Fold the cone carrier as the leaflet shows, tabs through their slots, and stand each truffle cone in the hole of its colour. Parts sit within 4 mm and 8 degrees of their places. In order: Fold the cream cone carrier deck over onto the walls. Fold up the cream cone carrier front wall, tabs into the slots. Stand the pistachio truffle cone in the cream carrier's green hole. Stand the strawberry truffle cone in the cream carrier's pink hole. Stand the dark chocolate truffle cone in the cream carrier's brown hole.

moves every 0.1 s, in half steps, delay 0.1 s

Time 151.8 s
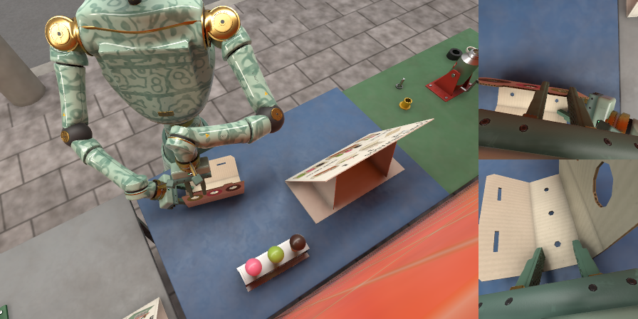C559 R449741357571569516523499403046e354693393 L460711343506596472402500479031e517677393

L511512450
L512510456500502500523e483508496
L522506467508510501500
L531502473516518502500
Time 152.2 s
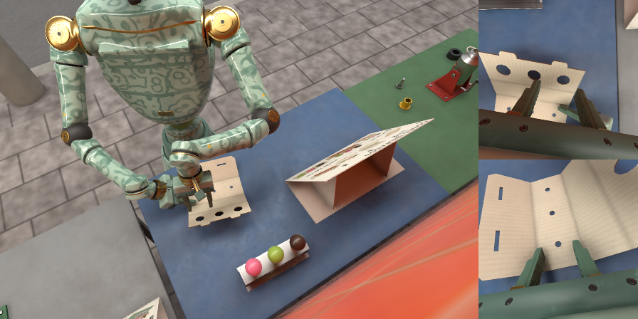C559 R449742357571569516523499403046e355693393 L463713332506596472402500480056e513678391

L537498477518522499500
L537498477518522499500
L537498477520522501503
L537498477520524501500
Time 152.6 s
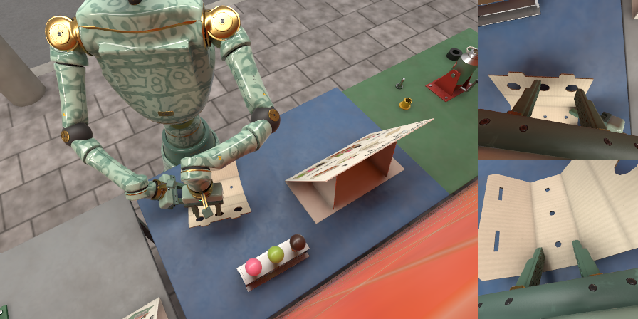C559 R449742357571569516523499403046e355693393 L469713327502599484400501494056e513675390

L537496477520524499500
L533496479518520499500
L520498487510512501500
hold
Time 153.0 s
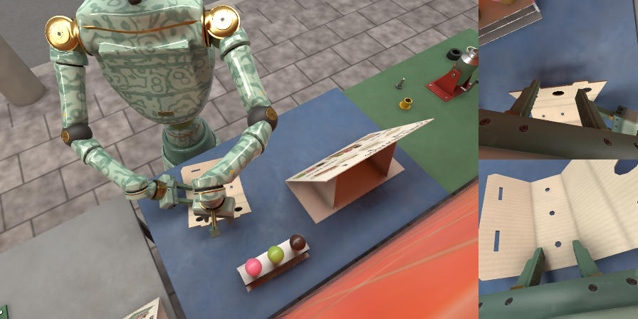C559 R449742357571569516523499403046e355693393 L477712322500600499401500512059e511670385

L500500500
hold
L502506498
L507536489500496500500
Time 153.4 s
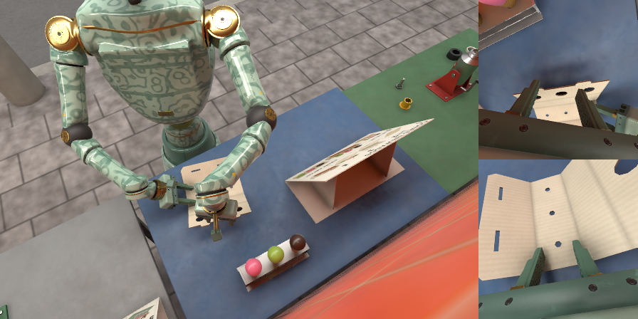C559 R449742357571569516523499403046e355693393 L478712322500600500401500514059e510669385

L509568480500494500500
L508580485500494500500
L504570497
L498540516498502500500
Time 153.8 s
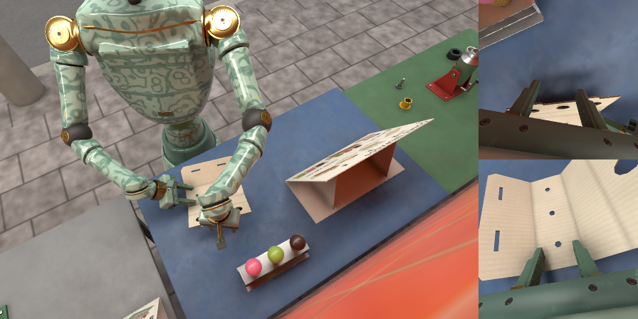C559 R449742357571569516523499403046e355693393 L480726319500600501400500510059e506675386

L491508534498506500500
L484474547498512500500
L480452559500520500500
L472454575502524500500
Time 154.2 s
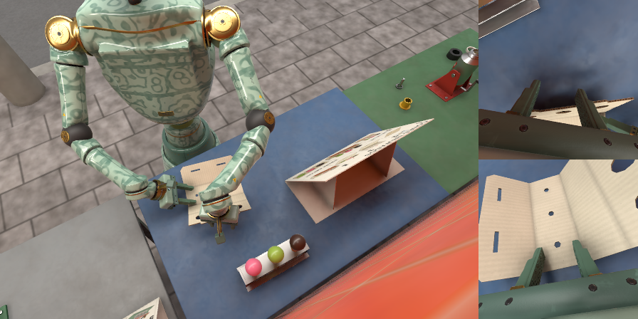C559 R449742357571569516523500403046e355693393 L478726325500600499401500514057e511677390

L470462585504526499500
L470478587504528499500
L471496583504530497500e525510523
L472516573504528499500
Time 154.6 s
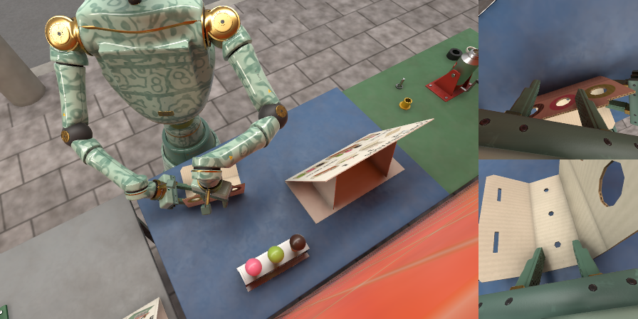C559 R449742357571569516523499403046e355693393 L472717342499600499405500533058e521676394

L474532562502526500500
L482544547502518500500
L488550532502510500500
L494534517502506500500
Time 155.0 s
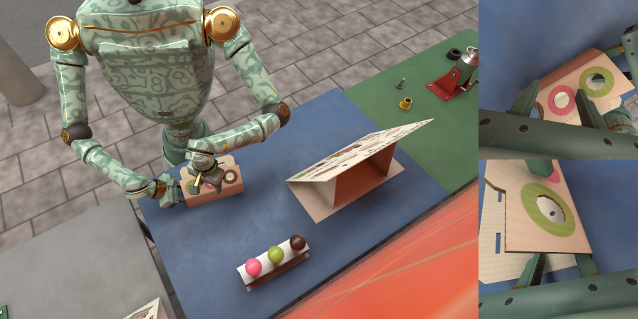C559 R449742358571568516523499403045e354694393 L467721356499600499413500549059e523681400

L499516506
hold
hold
L499514510502496498500
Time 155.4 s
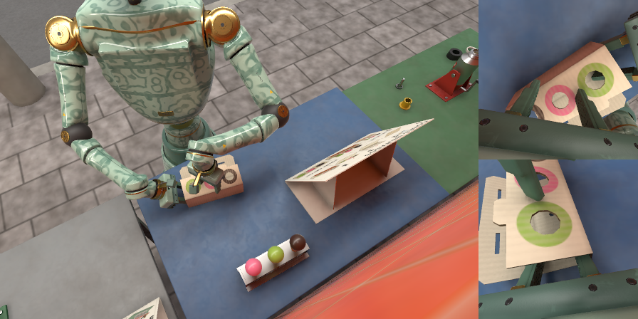C559 R449742358571568516523499403044e354694393 L466725358499600499414500551058e523684402

L499526518502492498500
L500526514502494500500
L501522506
L500518502
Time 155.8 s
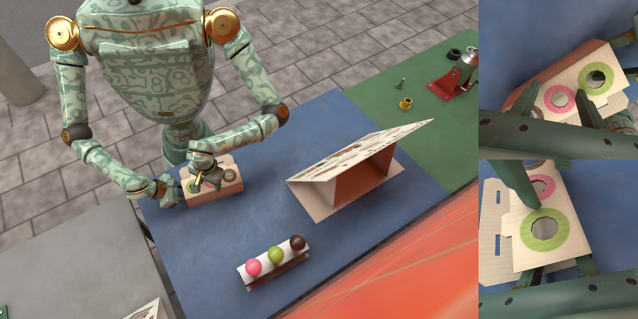C559 R450742358571568516523500403044e355694393 L466729360499600499412500547058e523685403

R493514495501500504495 L500514500e493512507
R487500494501496504500
R479484493501492504488
R464464491 L500512500
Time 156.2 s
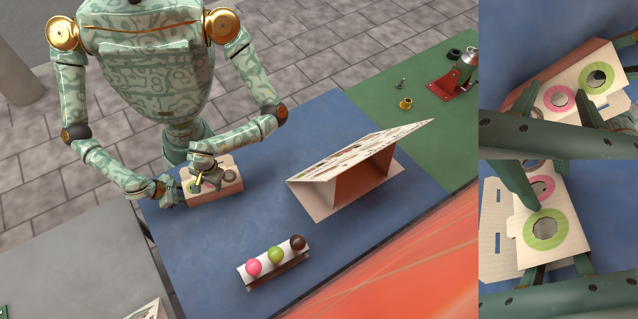C559 R448741357570569518525500403031e353692392 L466730360500600500412500547058e522686404

R447456493500500500490
R443470514500512502500
R451488539501524504492
R466504557501532504500
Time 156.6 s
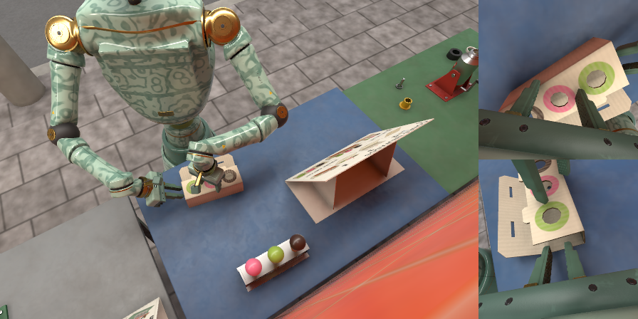C559 R438734358569570516523500403021e343691393 L466730360500600500412501547058e522686404

R477512564500534502495
R479516568500536502500
R481516567500536502493
R493516566501534504500
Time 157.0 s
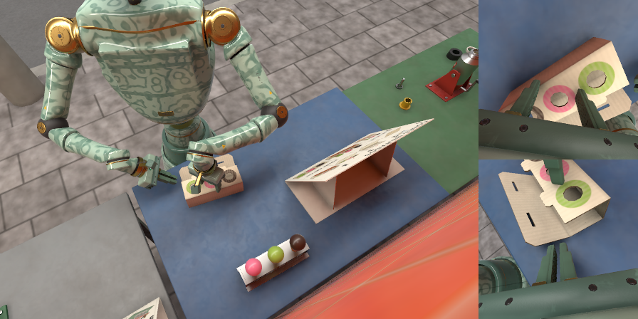C559 R432736371569572498497500400007e329695405 L466730360500600499412501547058e522686404

R506514560501530504500
R532506544500518502500
R552500525500506500500
R541486504
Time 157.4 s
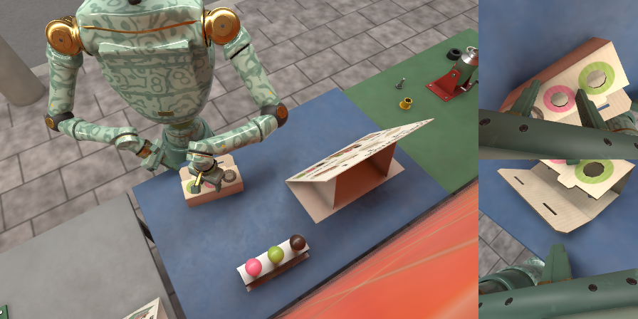C559 R434738384566573484477500403000e329702417 L466730360500600499412501547058e522686404

R518470487
R507462477500500500500
R508466471
R509472464
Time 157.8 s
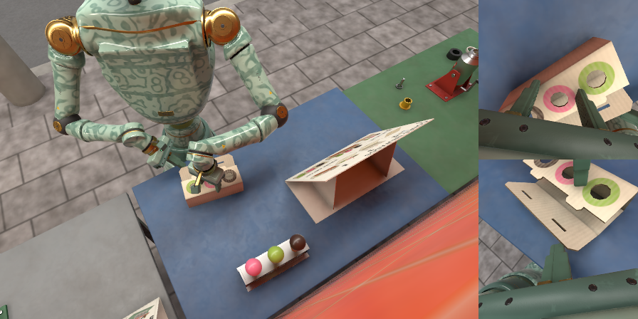C559 R439733383566573484476500403000e335703413 L466730360500600500412501547058e522686404

R511478462
R513486460
R511492460 L500512500
R506498473
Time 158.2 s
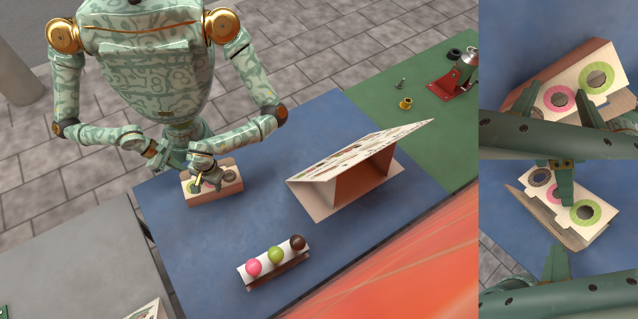C559 R442728375566573484476500403000e338700407 L466730360500600499412501547058e522686404

hold
hold
hold
hold
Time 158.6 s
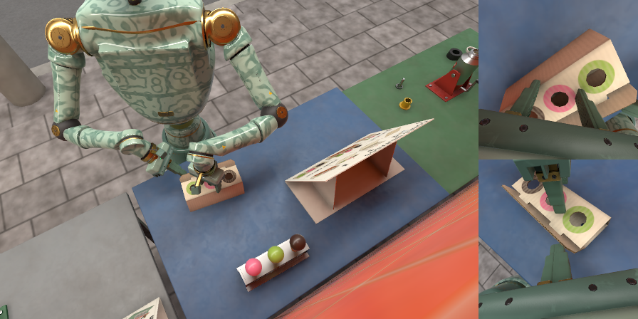C559 R442728372566573484476500403000e339700405 L466731360500600500412500547058e522687404

hold
L501504496
L505502489
L506502485
L506502485
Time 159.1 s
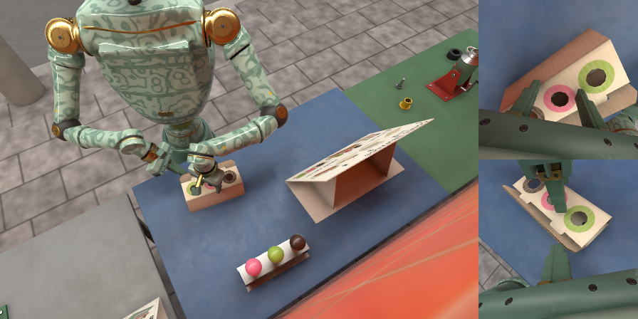C559 R442728372566573484476500403000e339700405 L467731359500600500412500547058e522687404

L506502485
L506502485
L504502485
L504504487
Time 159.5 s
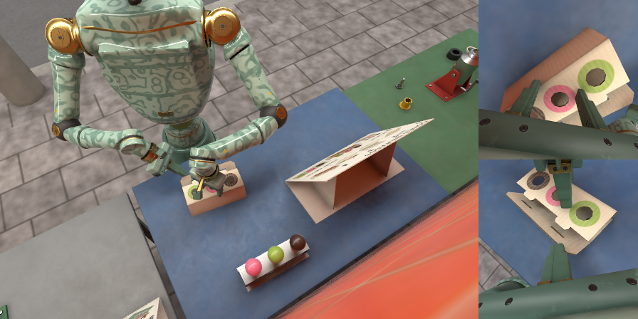C559 R442728372566573484476500403000e339700405 L468731356500600500412500547059e521686403

hold
R500500500
L502504498
hold
R496500499
R470498488
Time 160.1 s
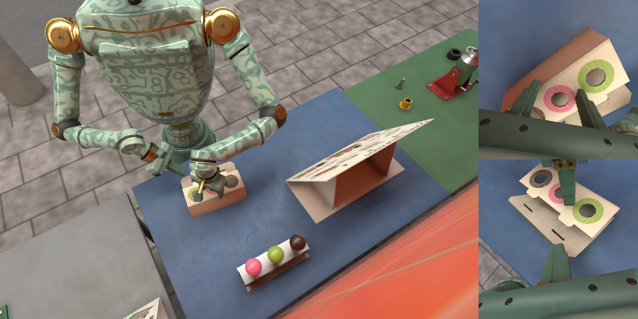C559 R442728372566573484476500403000e339700405 L468731355500600500412500547059e521686403

R446498475500498500510e454484504
R452504462500486500506e464478491
R475512453500474498500
R499514450502468498500
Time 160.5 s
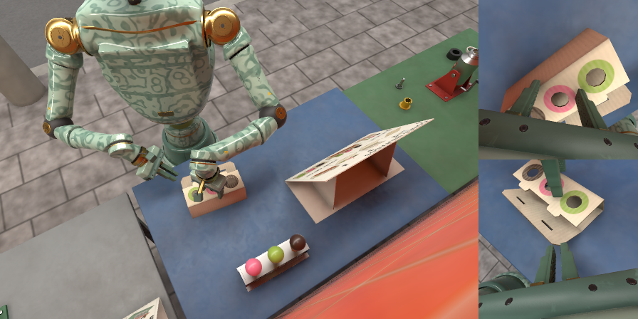C559 R433728366567573488483500401010e332695403 L468731355500600500412500547058e521686403

R514514454502466498500
R520514455500464498500
R520514457499464496509
R518514457499466496500
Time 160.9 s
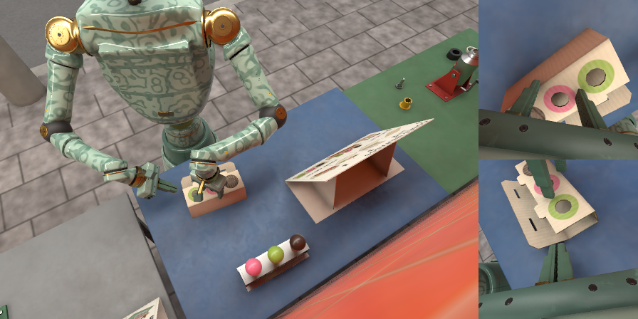C559 R436731357569572505506501400002e338691396 L468731354500600500412500547058e521686403

R520514459500466498511
R530518468500470498500
R538524483500478498500
R542528498500488500500
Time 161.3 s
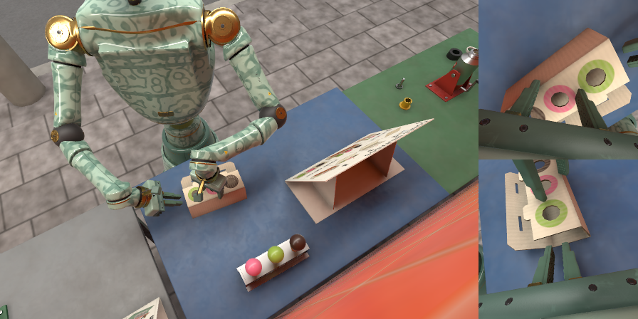C559 R441734348568570522531500405014e353688388 L468731354500600500412500547058e521686403

R542530508
R532532510
R519530507 L502504498
R509518505 L503502493
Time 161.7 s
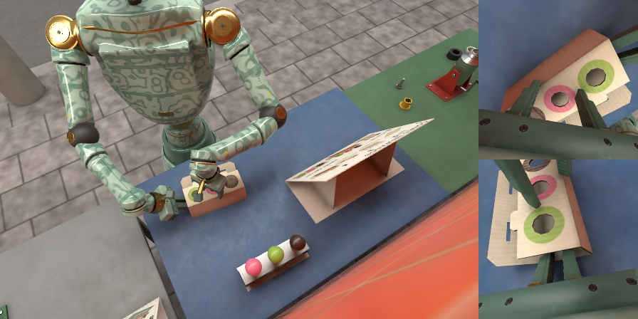C559 R450741349567569526536500407014e366688388 L468731354500600500412500547059e521686403

L504500487
L506500483
L507502481
L507504481
